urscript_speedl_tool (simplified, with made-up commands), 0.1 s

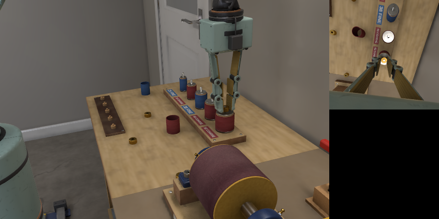R 152 390 899, 0 100 0, 94 0 33, 24. Base. Camera 1300, -3 41 91, 100 6 0

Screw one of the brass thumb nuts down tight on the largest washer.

speedl(in_tool([0.000, 0.000, 0.000, 0.00, 0.00, 1.51]), a=5)
rq_move(235)
set_base([0.000, 0.000, 0.00])
